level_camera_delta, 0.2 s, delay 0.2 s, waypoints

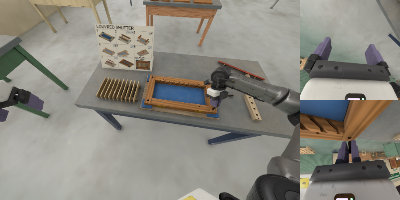R 378 513 273, 18 87 -46, 93 0 36, 11. L -423 298 136, 0 100 0, 93 0 36, 94. Base. Head -21 60. Camera 588, 0 87 50, 100 0 0

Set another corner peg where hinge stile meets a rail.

R499510500501500499497 L500500500 B500500500 E500500
